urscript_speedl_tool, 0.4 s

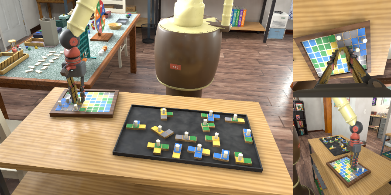R -311 616 1040, 0 100 -1, -98 0 20, 24. Camera 668, 0 51 86, 100 0 0

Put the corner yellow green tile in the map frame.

speedl(in_tool([0.004, -0.027, -0.070, 0.00, 0.00, -0.05]), a=5)
rq_move(208)
